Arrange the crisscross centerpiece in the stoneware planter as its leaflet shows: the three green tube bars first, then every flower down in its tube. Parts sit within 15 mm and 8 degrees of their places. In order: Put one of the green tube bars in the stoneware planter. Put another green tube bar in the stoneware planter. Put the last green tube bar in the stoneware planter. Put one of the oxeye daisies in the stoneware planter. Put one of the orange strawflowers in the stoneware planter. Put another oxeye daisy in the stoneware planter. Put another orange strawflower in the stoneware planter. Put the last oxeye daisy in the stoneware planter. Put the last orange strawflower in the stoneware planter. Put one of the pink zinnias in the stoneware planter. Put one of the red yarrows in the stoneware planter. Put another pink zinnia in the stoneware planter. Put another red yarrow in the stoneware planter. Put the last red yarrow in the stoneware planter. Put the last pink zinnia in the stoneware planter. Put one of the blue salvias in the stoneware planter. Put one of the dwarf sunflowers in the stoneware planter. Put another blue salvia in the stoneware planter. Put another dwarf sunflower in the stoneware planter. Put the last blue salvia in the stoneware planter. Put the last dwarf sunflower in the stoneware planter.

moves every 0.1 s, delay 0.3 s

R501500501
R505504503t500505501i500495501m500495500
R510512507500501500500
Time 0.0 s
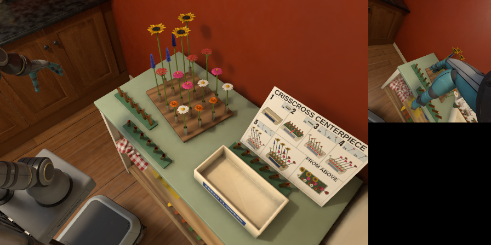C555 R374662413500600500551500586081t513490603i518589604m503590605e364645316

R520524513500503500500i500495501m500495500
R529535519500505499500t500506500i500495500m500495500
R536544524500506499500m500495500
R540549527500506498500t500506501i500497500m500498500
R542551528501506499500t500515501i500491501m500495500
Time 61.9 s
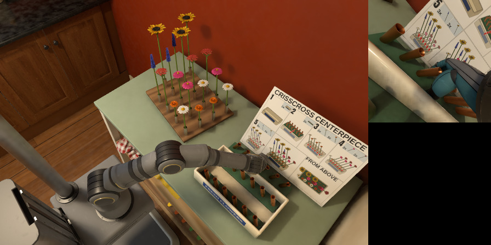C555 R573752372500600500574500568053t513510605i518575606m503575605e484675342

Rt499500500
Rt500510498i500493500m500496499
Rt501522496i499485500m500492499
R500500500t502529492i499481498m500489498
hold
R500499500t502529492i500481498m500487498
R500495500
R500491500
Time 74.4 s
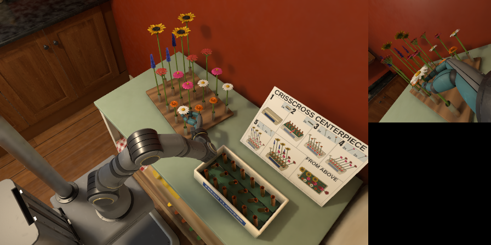C555 R495716415421516560561504579000t513531604i514547605m505537562e468655339

R500490501
hold
hold
hold
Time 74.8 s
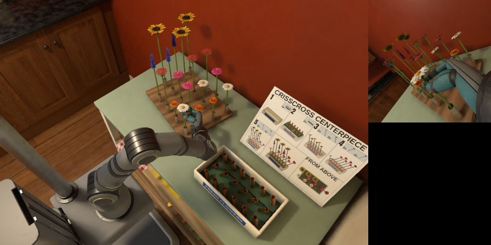C555 R494712416421516560561504579000t513532604i514546605m505537559e466653339

hold
R500504499
R501508499
R501511499
R501511499t500503499i500498499
R501508499t500501500i500499500
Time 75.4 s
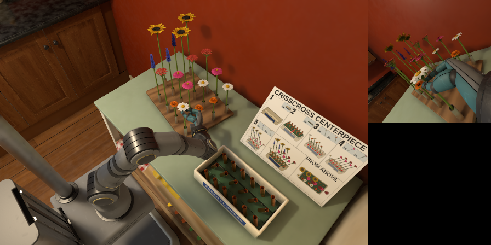C555 R495711416421516560561504579000t513532604i514546605m505537558e466653339

Rt500499500i500501500
Rt500498500i500501500
Rt500498500i500502500
R500500500t500497500i499503500
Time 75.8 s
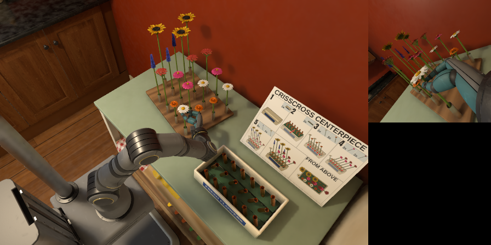C555 R495715416421516560561504579000t513532604i514547605m505537558e468654339

Rt500494500i499506500m500500501
Rt500494500i499507500m500500502
Rm500499503
Ri500504500m500500503
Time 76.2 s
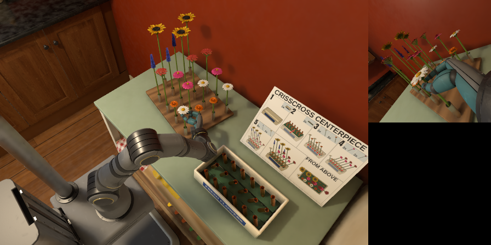C555 R495715416421516560561504579000t512529604i514548605m505537558e468654339

hold
Rt500499500
R501499499m500500501
R506499496
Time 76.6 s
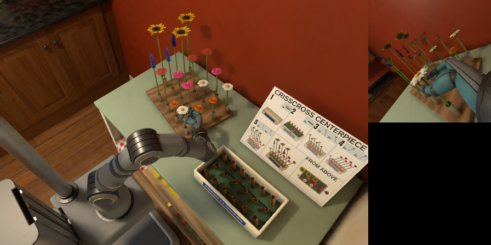C555 R495715416421516560561504579010t512523604i513555605m505536561e468654339

R511499492
R517498487
R520498485
R520498484
R518498486
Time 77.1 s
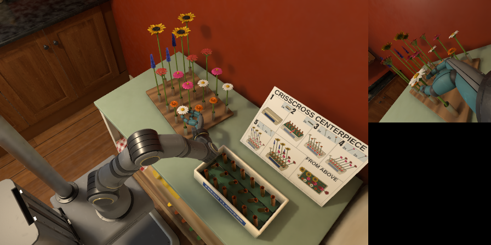C555 R497715414421516560561504579011t512523604i513556605m505537562e468655339

R513499490
hold
hold
hold
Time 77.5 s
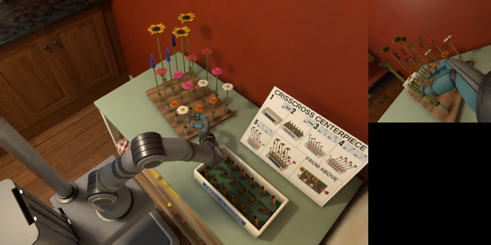C555 R503715409421516560561504579011t512523604i513556605m505537562e471656338

hold
R494500504
R487501509
R482501513500500499500
R480502514
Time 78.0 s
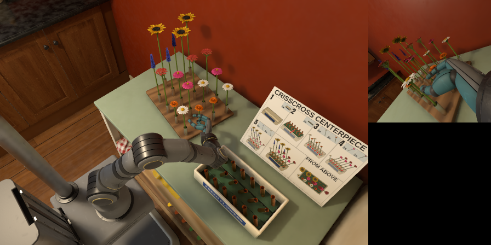C555 R504715409421516560561504579011t512523604i513556605m505537562e471657337

R481502514
R483503512
R488502509
hold
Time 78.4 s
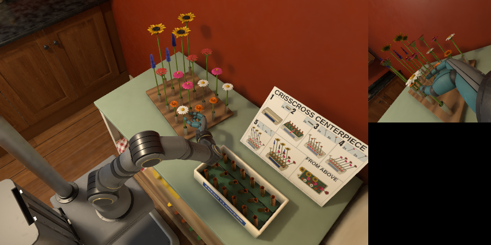C555 R498715412421516560561504579011t512523604i513556605m505537562e469655338

hold
Rt501503500i500498500
Rt500505500i500496500
Ri500496500
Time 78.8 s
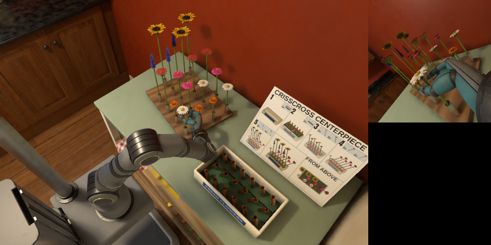C555 R495716415421516560561504579011t512523604i513556605m505537562e468654339

Rt500504500i500495500
Rt500504500i500495500
Rt500504500i500495500
Rt500501500i500498500
